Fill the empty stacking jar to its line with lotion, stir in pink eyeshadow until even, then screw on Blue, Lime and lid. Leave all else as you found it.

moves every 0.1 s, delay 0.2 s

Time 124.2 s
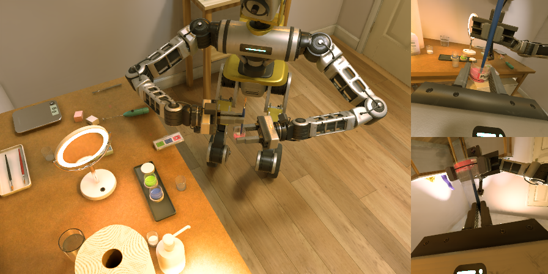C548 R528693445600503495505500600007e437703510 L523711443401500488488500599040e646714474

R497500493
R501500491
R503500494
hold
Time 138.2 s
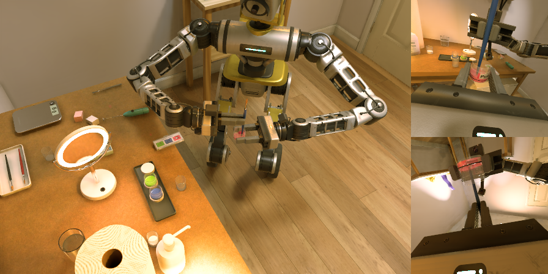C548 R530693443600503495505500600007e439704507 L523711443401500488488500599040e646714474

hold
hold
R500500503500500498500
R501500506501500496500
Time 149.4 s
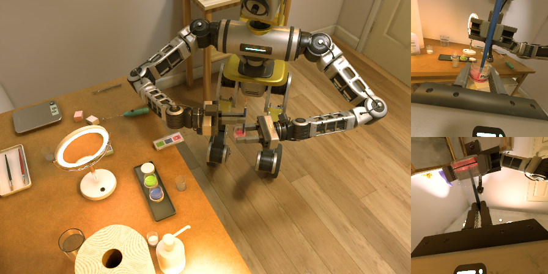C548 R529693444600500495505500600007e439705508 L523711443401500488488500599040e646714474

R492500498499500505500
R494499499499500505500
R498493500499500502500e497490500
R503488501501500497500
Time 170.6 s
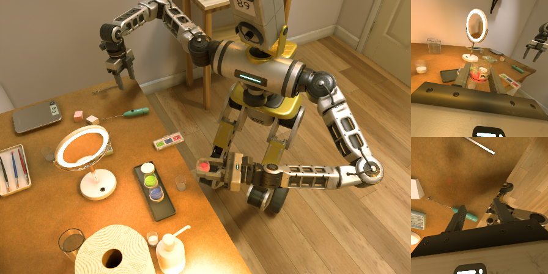C548 R425722516512599495538500592062e450674582 L493711411401500516516500599040e619714407

R527510459499482498500
R526510458499482497500
R526508458499482497500
R525506458500483497500
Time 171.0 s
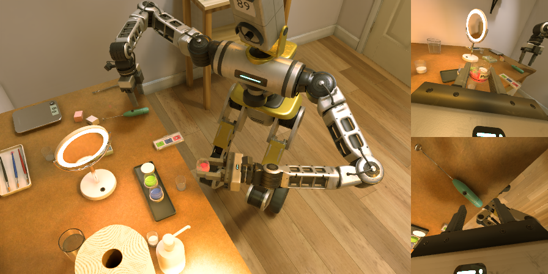C548 R439728496517599499508500600062e436679568 L493711411401500516516500599040e619714407

R525504457500483497500
R524502457500482497500e478519441
R524499457500482498500e484515439
R523496458500483498500e490509439
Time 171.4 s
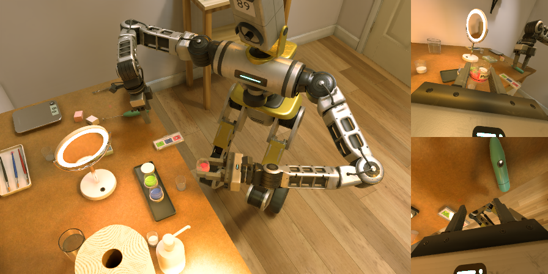C548 R449730480520598504484500599062e424688544 L493711411401500515515500599040e619714407

R522494461500484498500e496508442
R516493471500487498500e500505456
R510495482500492499500
R505498491500496500500
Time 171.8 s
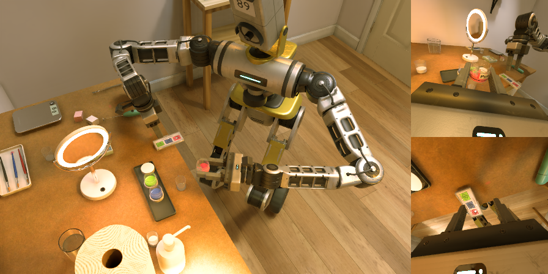C548 R458728462521597510460500591062e421691520 L493711411401500516516500599040e619714407

hold
R500500500
hold
hold
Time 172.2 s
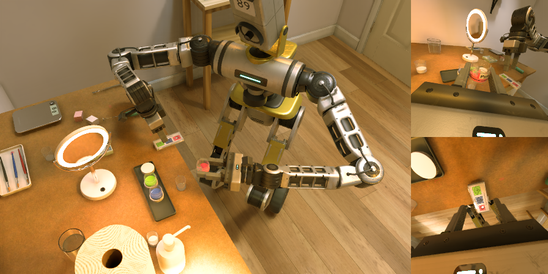C548 R460727459521597511455499589062e422691517 L493711411401500516516500599040e619714407

hold
hold
R500507500500500499497
R500514500500500499495
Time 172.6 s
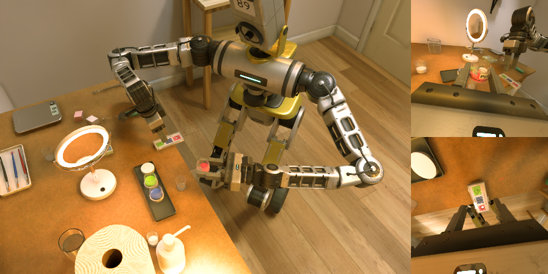C548 R460727459521597511455500589062e422691517 L493711411401500516516500599040e619714407

R500520500
R501523500
R500521500499500500500
R500516500
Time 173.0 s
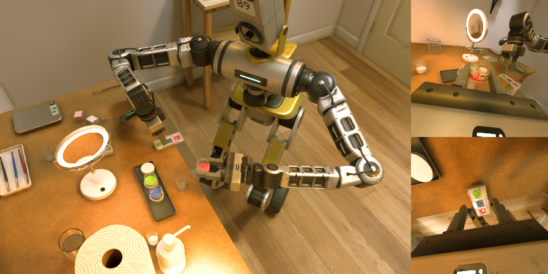C548 R460733459522597511455500589057e422694518 L493711411401500516516500599040e619714407

R500509500
hold
hold
R500500500500500500460
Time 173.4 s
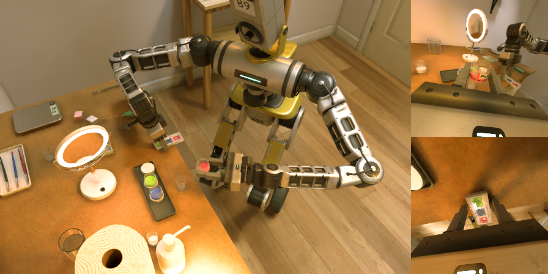C548 R460739459522597511455501589057e422696519 L493711411401500516516500599040e619714407

R500500500500500500460
R500500500500500500460
R500500500500500500490
R500500500500500500490
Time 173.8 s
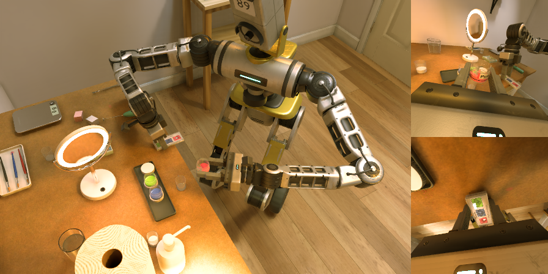C548 R460739459522597511455501589041e422696519 L493711411401500516516500599040e619714407

R500500500500500500490
hold
hold
hold
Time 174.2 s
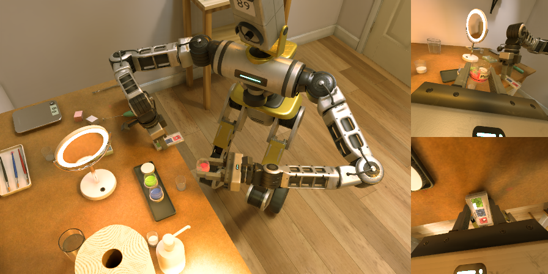C548 R460739459522597511455501589041e422696519 L493711411401500516516500599040e619714407

hold
R500492500
R500483497500501500500
R503478487500505500500
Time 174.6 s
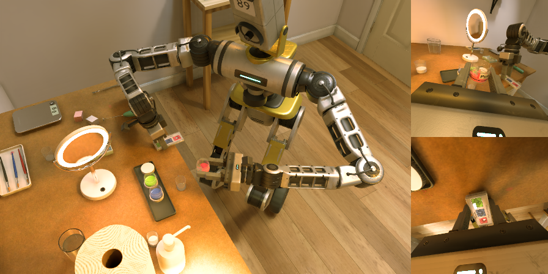C548 R460738459522597510455501589041e422695519 L493711411401500516516500599040e619714407

R506476475500511500500
R508477465500515500500
R509480459500518500500
R511484457500519500500
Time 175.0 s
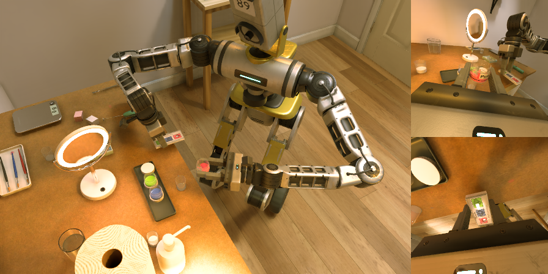C548 R462729451523597508465501594041e423693509 L493711411401500516516500599040e619714407

R512486456500519500500
R514489455500519500500
R515492455499519500500
R516495455499519501500
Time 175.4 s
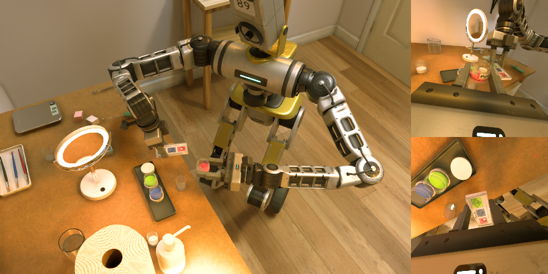C548 R466722432525597502493500600041e428691492 L493711411401500515515500599040e619714407

R517497455499519500500
R519500456499519500500
R520503457499519500500
R522505458499518501500
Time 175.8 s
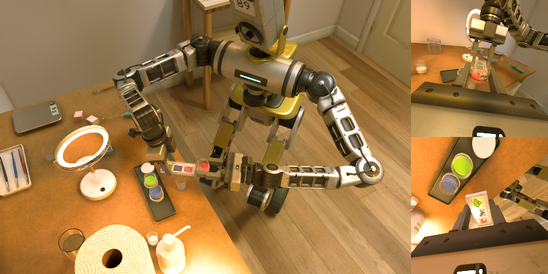C548 R474720412524597495522500598041e437688477 L493711411401500515515500599040e619714407

R523507458499518501500
R524510460499519500500
R525511461499519500500
R527513463499519500500
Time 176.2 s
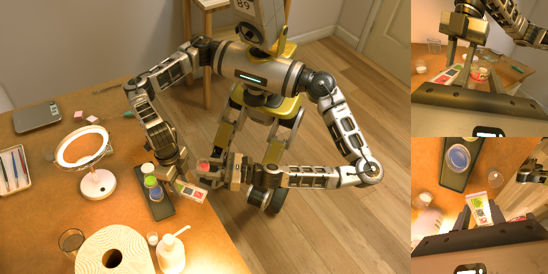C548 R485723392521597488552500586041e450687464 L493711411401500516516500599040e619714407

R528514465499519500500
R526516469499517500500
R522518473499514501500
R514521481499508501500
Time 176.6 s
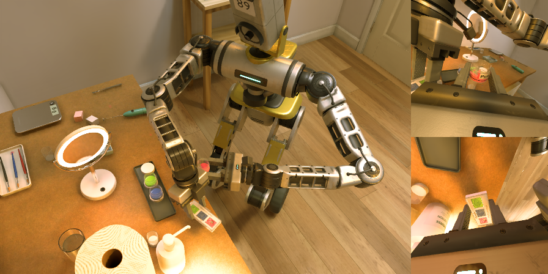C548 R497729377517597483573500568041e467686455 L493711411401500516516500599040e619714407

R506522488499503500500
R500518493
R500513497500500500515
R500506499
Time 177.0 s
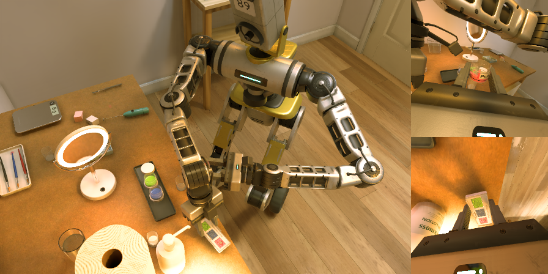C548 R500737371515597481578500562041e477689452 L493711411401500516516500599040e619714407

R500502500
hold
hold
hold
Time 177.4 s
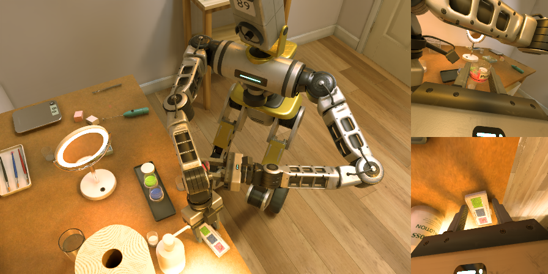C548 R500739370515597481578500562056e478689451 L493711411401500516516500599040e619714407

R500494502
R498487505
R493482510500499500500
R486481515501498501497
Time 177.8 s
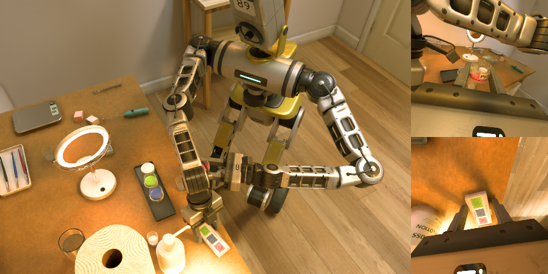C548 R500737371515597481578500562056e476688452 L493711411401500516516500599040e619714407

R474485522504495503500
R465491527505493504500
R460494529506492504500
R459495529506492505500
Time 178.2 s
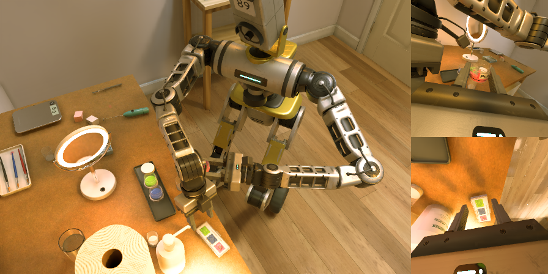C548 R490730380512598485574501567053e463686457 L493711411401500516516500599040e619714407

R460494529505492505500
R460495529505492505500
R461495527505493505500
R464495524505493505500
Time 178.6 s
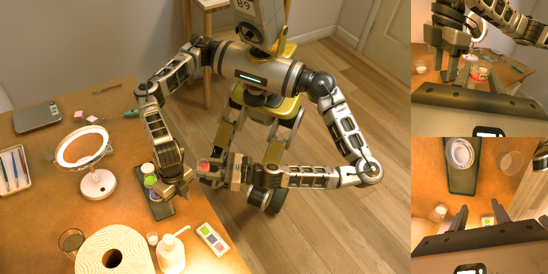C548 R472728393506600494565501576053e450685465 L493711411401500516516500599040e619714407

R473496518504495504500
R484497511502497503500
R492499506
hold
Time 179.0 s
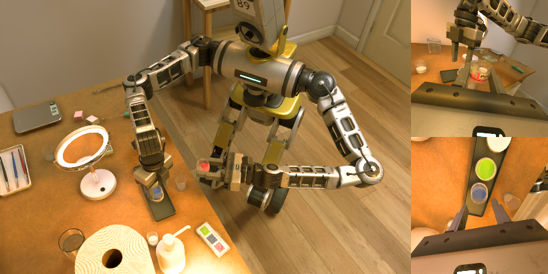C548 R461726401501600499559500580053e443683471 L493711411401500516516500599040e619714407

hold
hold
hold
hold
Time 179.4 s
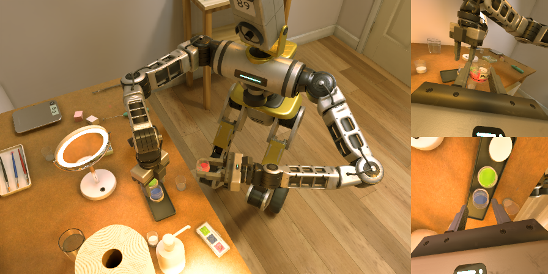C548 R459726402500600499559501581053e443683471 L493711411401500516516500599040e619714407

hold
hold
hold
R500500499
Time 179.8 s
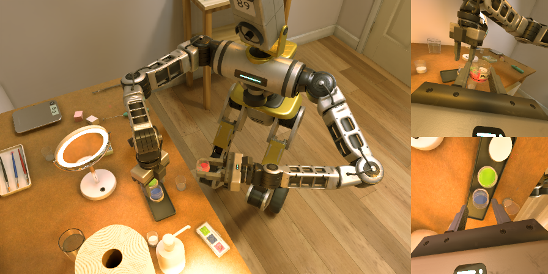C548 R459726402500600499559501581053e443683471 L493711411401500516516500599040e619714407

hold
hold
hold
R500505500
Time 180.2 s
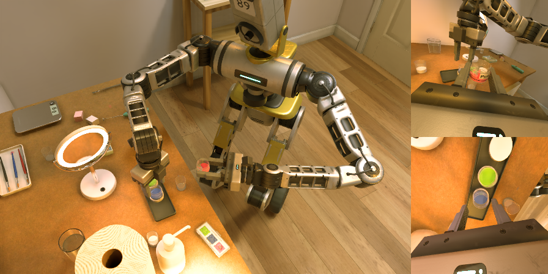C548 R459726402500600499559501581053e443683471 L493711411401500516516500599040e619714407

R500510501
R500516502
R500519502501500500500
R500518501
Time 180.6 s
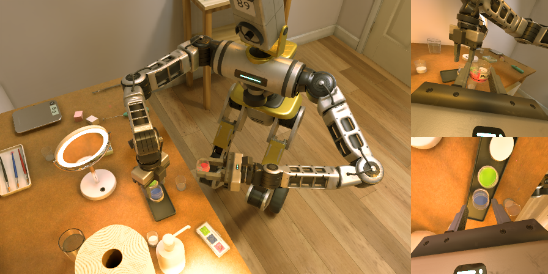C548 R459730402500600499559501581053e442685472 L493711411401500516516500599040e619714407

R500513501
R500506501
hold
hold
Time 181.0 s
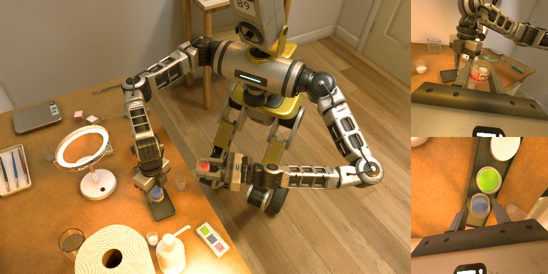C548 R459736403500600500559500581053e442688472 L493711411401500516516500599040e619714407

R500500500500500499460
R500500500500500499460
R500500500500500500460
R500500500500500500490
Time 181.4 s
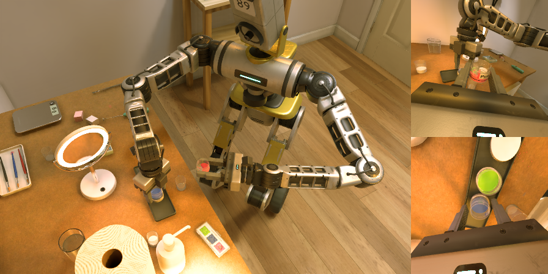C548 R459736403500600500559500581039e442688472 L493711411401500516516500599040e619714407

R500500500500500500490
R500500500500500500490
hold
hold
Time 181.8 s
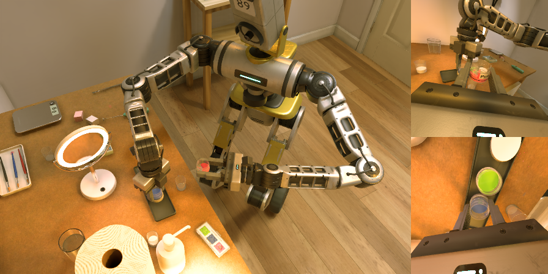C548 R459736403500600500559500581039e442688472 L493711411401500516516500599040e619714407

hold
hold
R500491500
R500482500500499500500
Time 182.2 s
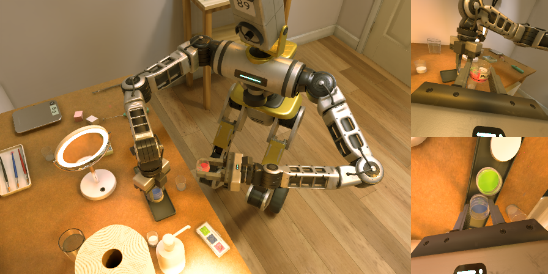C548 R459736403500600500559500581039e442688472 L493711411401500516516500599040e619714407

R503475500500497500500
R505472500500493500500
R508476500500488500500
R511483500500484500500
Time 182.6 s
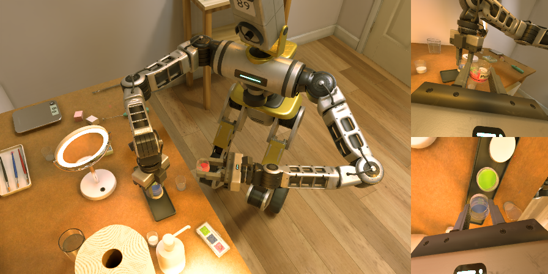C548 R460728402500600500556500583039e443683471 L493711411401500516516500599040e619714407

R513488500500481500500
R513490500500481500500
R513491501500481500500
R513490501500481500500
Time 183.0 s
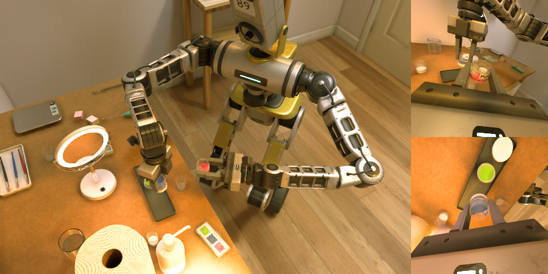C548 R465720402500600500533500594039e444680470 L493711411401500516516500599040e619714407

R513490501500481500500
R513491501500481500500e504489498
R513491501500482500500e504486498
R513490501500482500500e505488497
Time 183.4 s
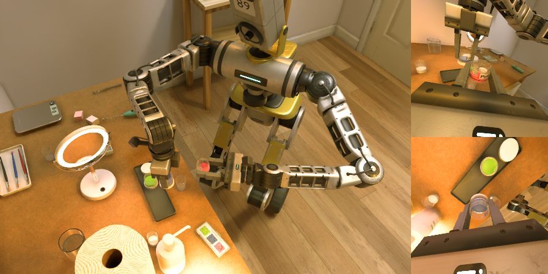C548 R471716403500600500501500600039e446677468 L493711411401500516516500599040e619714407

R513491502500481500500e505494496
R513492502500481500500e505496496
R514491502500481500500e505489498
R514491502500481500500e505486499
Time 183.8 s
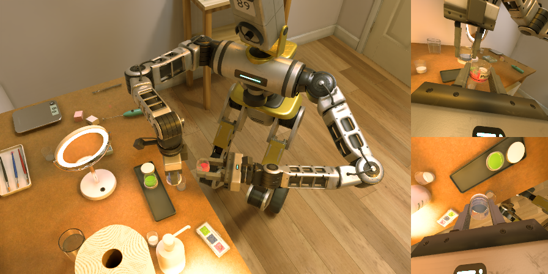C548 R476712404500600500476500597039e448674467 L493711411401500516516500599040e619714407

R513492502500482500500
R513492503500482500500
R514492504500481500500
R514492504500481500500e505492498
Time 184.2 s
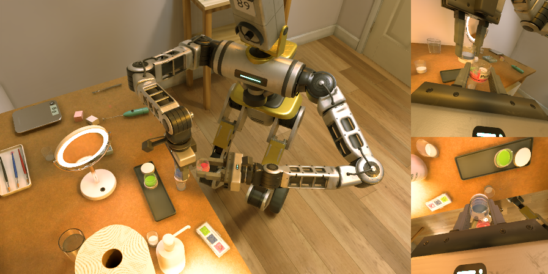C548 R483708405500600500447500585039e450669467 L493711411401500516516500599040e619714407

R514492504501481500500e505487501
R514492505501481500500
R517491507501481498500
R519490508501480497500
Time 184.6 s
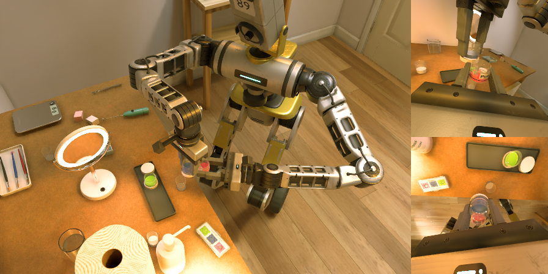C548 R488705406497600500425498566039e452665466 L494711412401499516516501599040e620714407

R517489506500480497500e504489501
R514488506500480497500e504486502
R512487506501480498500
R512487506502481498500
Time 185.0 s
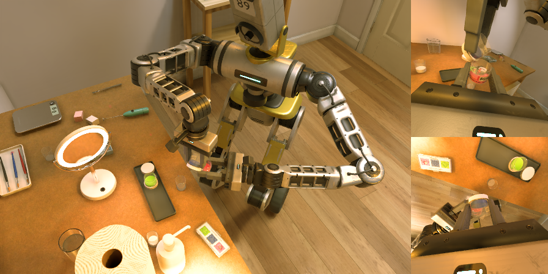C548 R493700408498600499409499542039e454661467 L494711412401499516516501599040e620714407

R507492503501483499500e504493500
R504498502500486500500e502490503
R502507501500492500500e499497502
R501513500
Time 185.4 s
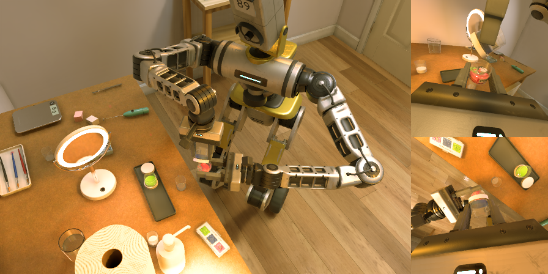C548 R496696410500600500402500519039e456658467 L493711411401500516516500599040e619714407

R499510500
hold
hold
hold
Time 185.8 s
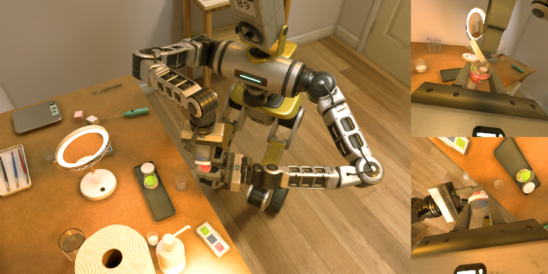C548 R497700410500600500401500514039e455659467 L493712411401500516516500599040e619714407

R500503500
hold
hold
hold
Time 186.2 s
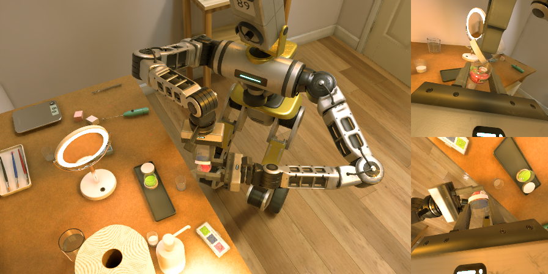C548 R497699410500600500401500514039e455659467 L493712411401500516516500599040e619713407

hold
hold
hold
hold
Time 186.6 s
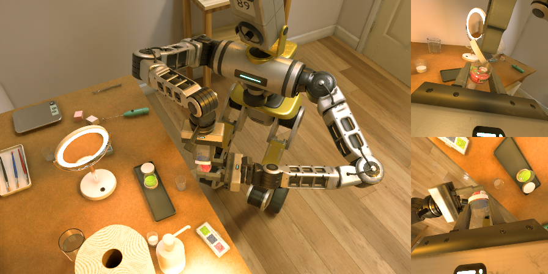C548 R497699410500600500401500514039e455659467 L493712411401500516516500599040e619713407

hold
hold
hold
R499497500
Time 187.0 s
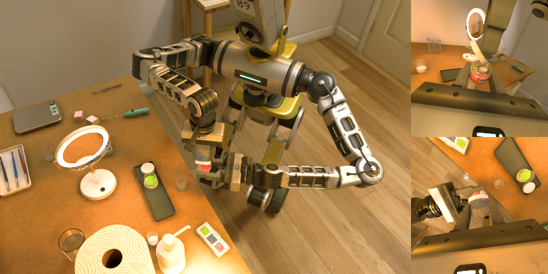C548 R497699410500600500401500514039e455659467 L493712411401500516516500599040e619713407

R499490500
R499480500
R500474500
R500482500
